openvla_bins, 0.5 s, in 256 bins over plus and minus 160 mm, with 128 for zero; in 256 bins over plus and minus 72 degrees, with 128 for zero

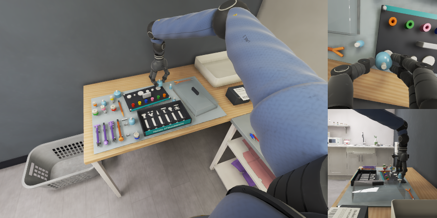R -29 -197 1114, 0 69 73, -86 37 -34, 34, tips 0 -28 177, 15 29 178, -15 29 178. Camera 757, 0 -68 -73

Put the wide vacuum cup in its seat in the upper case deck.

122 134 127 128 128 128 32 128 128 128 128 128 128 128 128 128
